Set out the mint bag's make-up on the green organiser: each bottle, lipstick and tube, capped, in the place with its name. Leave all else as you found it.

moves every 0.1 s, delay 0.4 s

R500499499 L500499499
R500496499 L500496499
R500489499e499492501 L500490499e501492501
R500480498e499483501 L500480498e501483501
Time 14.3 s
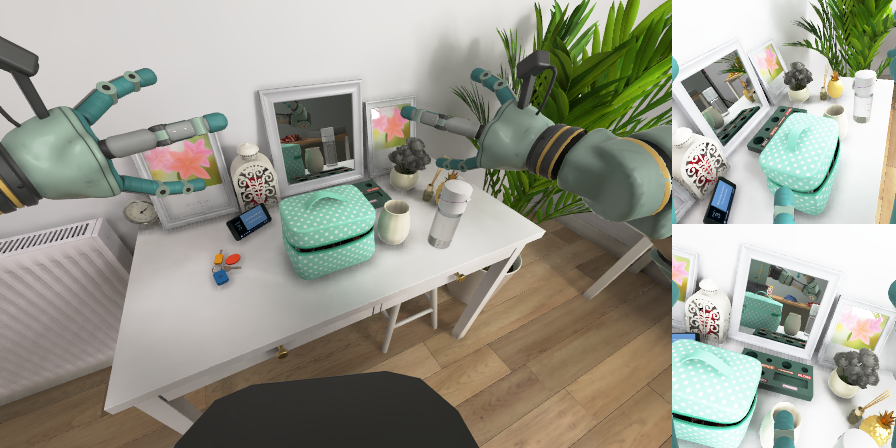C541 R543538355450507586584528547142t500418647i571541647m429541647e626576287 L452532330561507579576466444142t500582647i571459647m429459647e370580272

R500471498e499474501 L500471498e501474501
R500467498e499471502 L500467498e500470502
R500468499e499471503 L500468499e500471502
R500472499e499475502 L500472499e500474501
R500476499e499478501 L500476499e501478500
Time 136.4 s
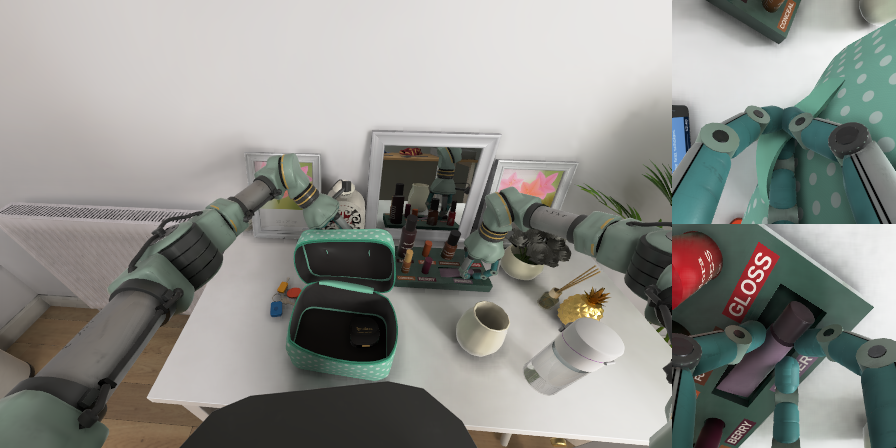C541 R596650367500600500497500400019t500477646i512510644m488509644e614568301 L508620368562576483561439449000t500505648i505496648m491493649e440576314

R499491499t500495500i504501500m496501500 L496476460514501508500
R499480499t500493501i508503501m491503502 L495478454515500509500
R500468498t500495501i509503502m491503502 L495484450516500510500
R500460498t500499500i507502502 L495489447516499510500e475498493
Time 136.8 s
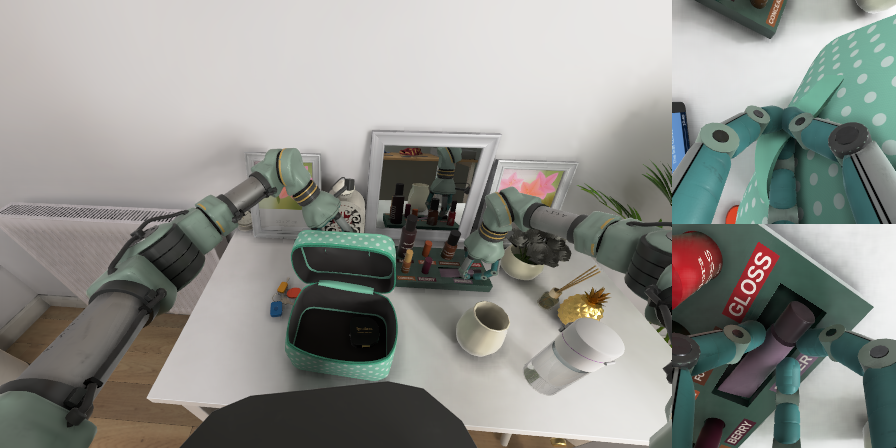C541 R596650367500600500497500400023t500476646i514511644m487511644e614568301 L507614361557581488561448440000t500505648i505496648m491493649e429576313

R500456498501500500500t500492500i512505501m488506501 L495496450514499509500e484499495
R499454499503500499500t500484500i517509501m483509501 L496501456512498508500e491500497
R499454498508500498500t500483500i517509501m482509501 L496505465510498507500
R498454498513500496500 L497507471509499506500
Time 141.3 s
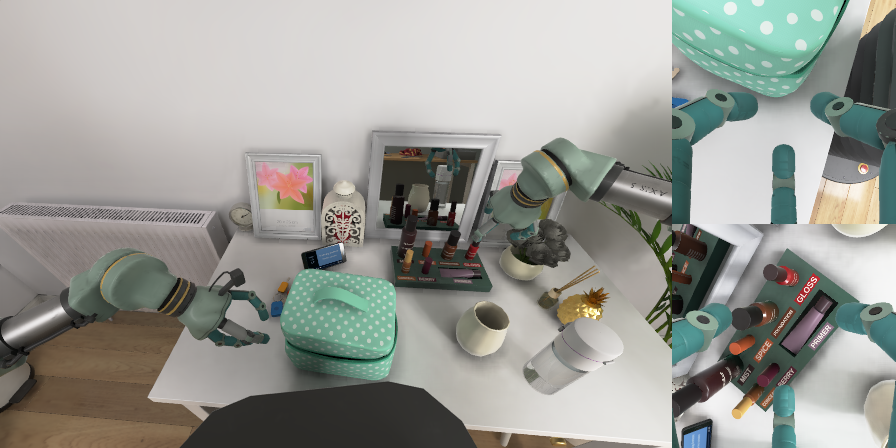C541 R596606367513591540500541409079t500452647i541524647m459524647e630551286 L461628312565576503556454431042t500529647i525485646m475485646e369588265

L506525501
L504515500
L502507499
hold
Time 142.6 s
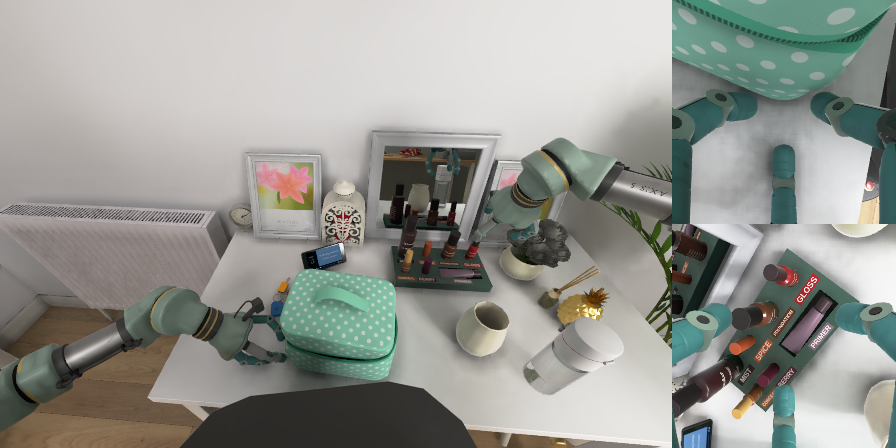C541 R596606367513591540500541409079t500452647i541524647m459524647e630551286 L466650313569573500554449433042t500529647i525485646m475485646e376602263

L526499506500498500500
L526499506
L526499506501498500500e521512513
L526498507
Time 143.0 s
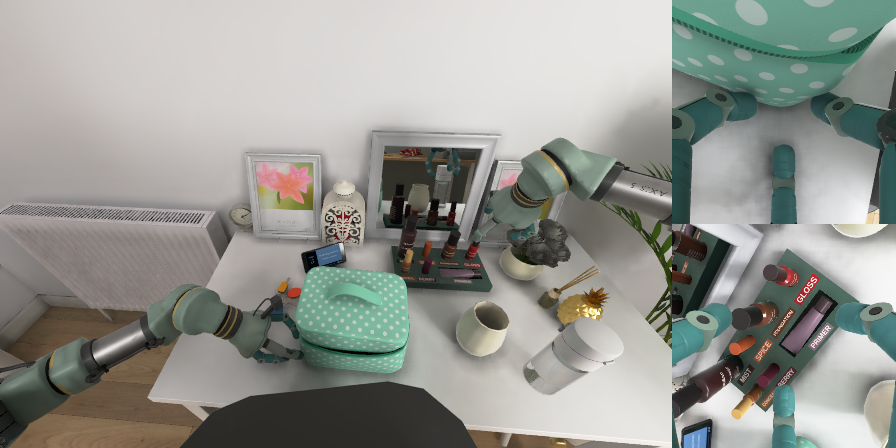C541 R596606367513591540500541409079t500452647i541524647m459524647e629551286 L476650314569573501555449434042t500529647i525485646m475485646e381605268

L526498507500498500500
L526498507
L526499506500498500500
L524499506
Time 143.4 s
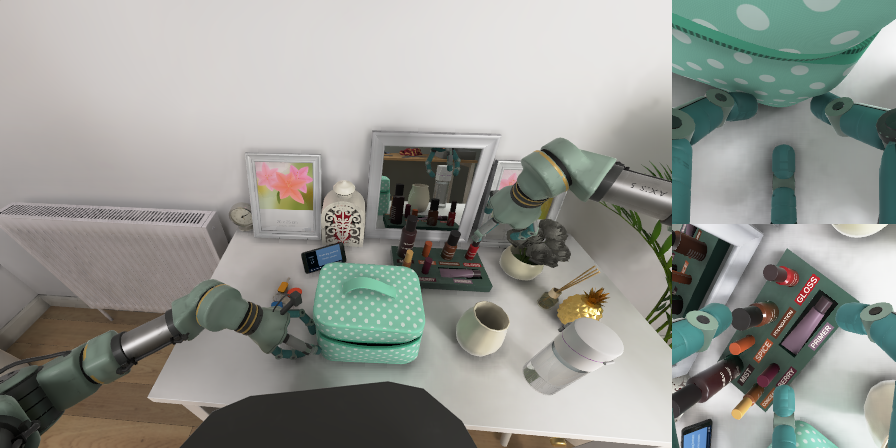C541 R596606367513591540500541409079t500452647i541524647m459524647e629551286 L485650317569573503556449435042t500529647i525485646m475485646e388608274

L520498504
L505493499
L490488494
L475482491
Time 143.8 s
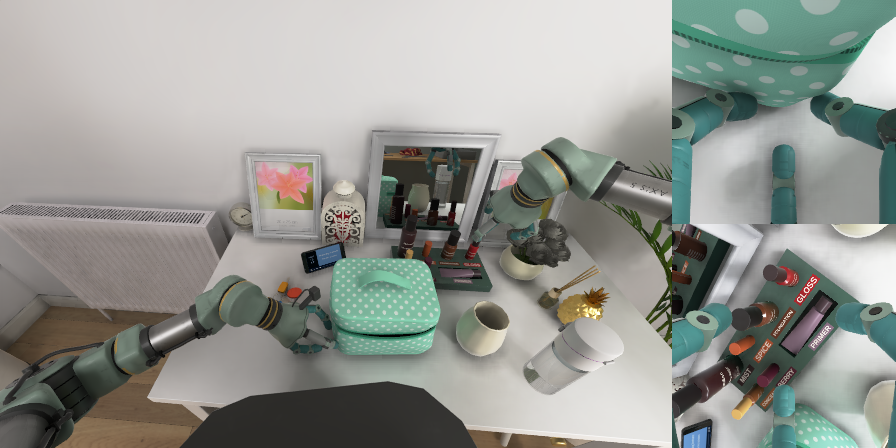C541 R596606367513591540500541409079t500452647i541524647m459524647e629551285 L495650320568573504558449436042t500529647i525485646m475485646e396611278

L470478489501499501500t500504500i504498500m496498500
L470473492503497505500t500513500i511494500m489494500
L474468496505495509500t500518500i516491500m484491500
L478465502506493513500
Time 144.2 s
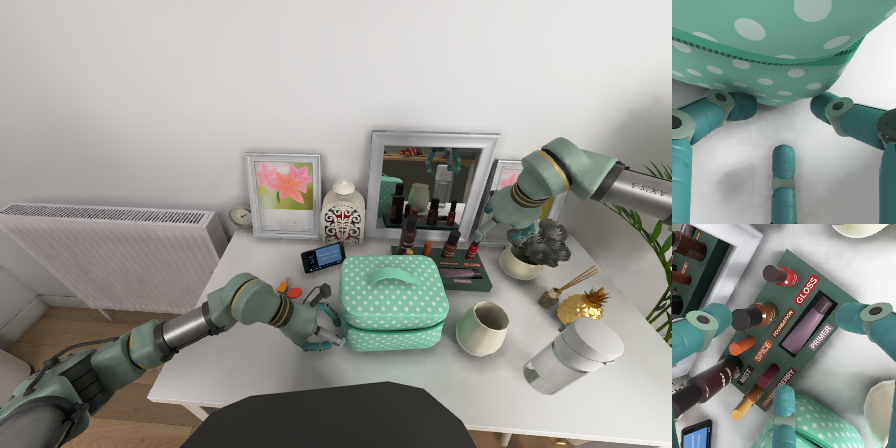C541 R596606367513591540500541409079t500452647i541524647m459524647e629551285 L498649320568573505558449437042t500529647i525485646m475485646e398611280

L481465505507492516500
L483465506508491517500i503498500
L484465506508491517500
L484465506508491517500
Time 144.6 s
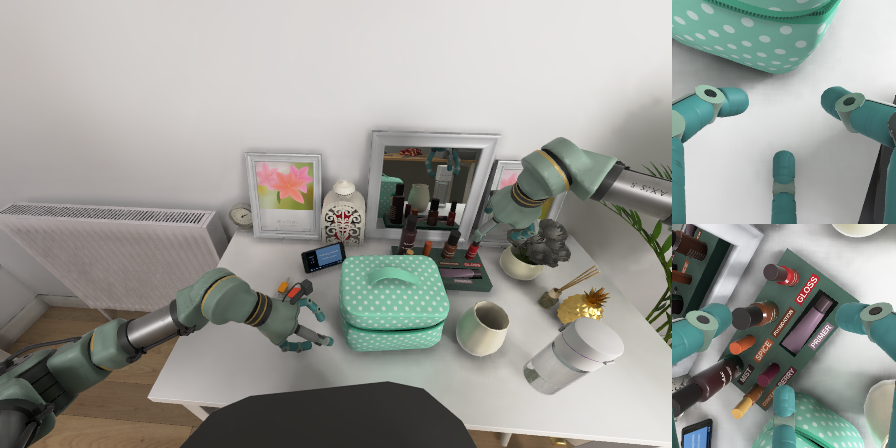C541 R596606367513591541500541409079t500452647i541524647m459524647e629551286 L487638318563577511564456437069t500543647i536479646m464479647e388602280

L484465506508492517500
L485467506507492516500
L486471505506493514500e511464522
L489477504505494511500e510472517
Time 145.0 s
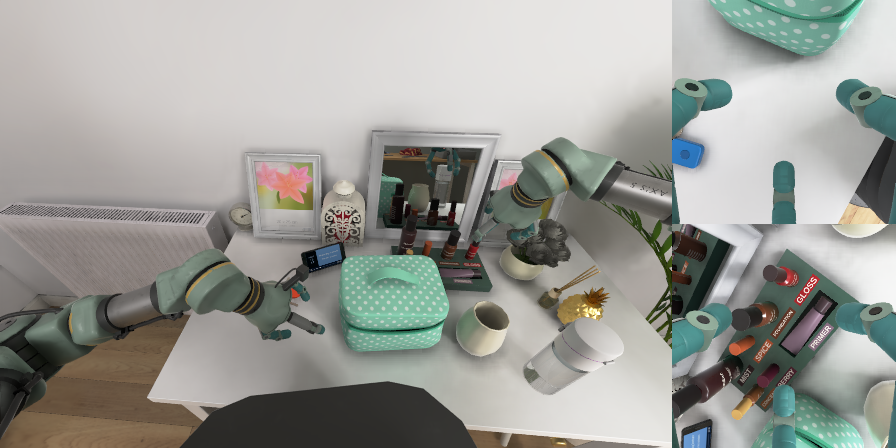C541 R596606367513591540500541409079t500452647i541524647m459524647e629551285 L480627321544586524578476442079t500548647i541476646m459476646e389589289

L491483503504496508500
L495490501502498505500
hold
L499498498
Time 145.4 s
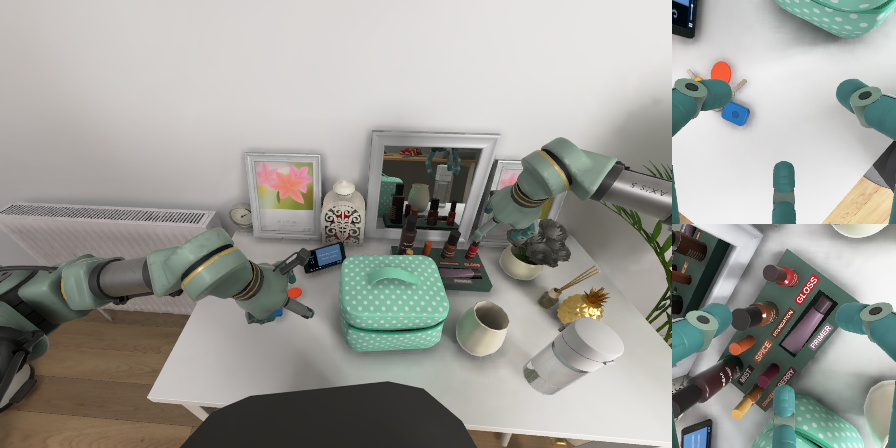C541 R596606367513591540500541409079t500452647i541524647m459524647e629551285 L475617323527590534585495448079t500548647i541476646m459476646e391578296

hold
hold
hold
hold
